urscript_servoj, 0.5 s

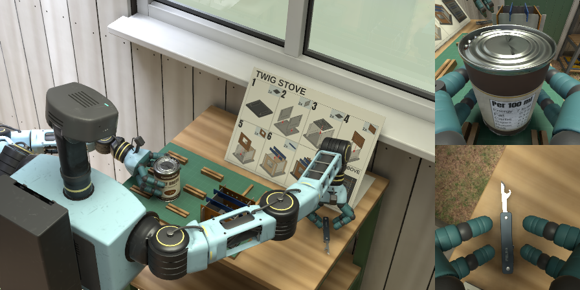R joints 87 35 -91 40 -99 109 66, 535 -414 34, -37 -20 -91, -47 89 0, 28, tips 19 -22 109, 19 22 109, -19 22 109, -19 -22 109. L joints 37 60 -56 115 -49 39 -165, 415 37 66, 7 -96 -26, -100 -7 0, 64, tips 19 40 131, 19 -41 131, -19 -42 131, -19 42 131. Torso joints 579. Base. Camera -690 -845 1415, 64 41 -65, 56 -83 2
servoj([1.5214, 0.6091, -1.5956, 0.7006, -1.7304, 1.9056, 1.1553]) # right
rq_move(191) # right
set_thumb([0.019, -0.022, 0.109]) # right
set_index([0.019, 0.022, 0.109]) # right
set_middle([-0.019, 0.022, 0.109]) # right
set_ring([-0.019, -0.022, 0.109]) # right
servoj([0.6484, 1.0414, -0.9852, 2.0142, -0.8478, 0.6745, -2.8843]) # left
rq_move(109) # left
set_thumb([0.019, 0.040, 0.131]) # left
set_index([0.019, -0.041, 0.131]) # left
set_middle([-0.019, -0.042, 0.131]) # left
set_ring([-0.019, 0.042, 0.131]) # left
set_torso([0.579])
set_base([0.000, 0.000, 0.0000])

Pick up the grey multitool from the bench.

servoj([1.4586, 0.6138, -1.6027, 0.7038, -1.7356, 1.8361, 1.1438]) # right
rq_move(192) # right
set_thumb([0.019, -0.021, 0.109]) # right
set_index([0.019, 0.023, 0.109]) # right
servoj([0.6467, 1.0394, -0.9869, 2.0105, -0.8479, 0.6762, -2.8861]) # left
rq_move(143) # left
set_thumb([0.018, 0.030, 0.130]) # left
set_index([0.019, -0.024, 0.130]) # left
set_middle([-0.019, -0.025, 0.130]) # left
set_ring([-0.019, 0.025, 0.130]) # left
set_base([0.000, 0.000, -0.0002])
